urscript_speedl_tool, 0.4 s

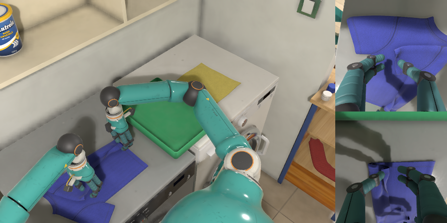R -185 956 753, 4 100 -4, 74 -5 -67, 28, tips 0 -23 146, 12 22 147, -12 22 147. L -280 957 552, 3 100 -3, -94 4 34, 28, tips 0 23 146, 12 -22 147, -12 -22 147. Base. Camera 1003, -1 72 69, 100 1 0

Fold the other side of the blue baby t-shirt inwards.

speedl(in_tool([-0.005, 0.096, -0.008, 0.08, 0.00, 0.00]), a=5) # right
rq_move(199) # right
set_thumb([0.000, 0.000, 0.000]) # right
set_index([0.000, 0.000, 0.000]) # right
set_middle([0.000, 0.000, 0.000]) # right
speedl(in_tool([0.037, -0.070, -0.012, -0.07, -0.03, -0.08]), a=5) # left
rq_move(198) # left
set_thumb([0.000, 0.000, 0.000]) # left
set_index([0.000, 0.000, 0.000]) # left
set_middle([0.000, 0.000, 0.000]) # left
set_base([0.000, 0.000, 0.000])
